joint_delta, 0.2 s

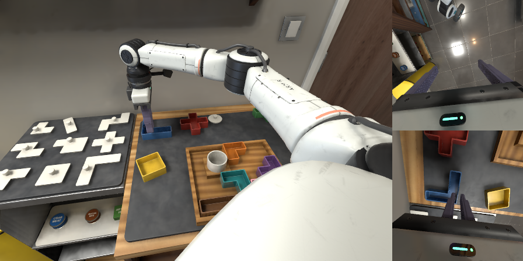R joints 90 38 -90 60 90 -90 -29, 593 -327 70, 1 0 -100, -78 63 -1, 16. L joints 10 112 -11 123 -72 79 -110, 322 416 127, 0 0 -100, -68 73 0, 128. Torso joints 360. Base. Head -48 40. Camera 127 -63 479, 52 -57 -64, -74 -67 0

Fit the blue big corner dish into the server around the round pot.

R483498500497494515499500 L501500499500500500500500 B500500500 E501500
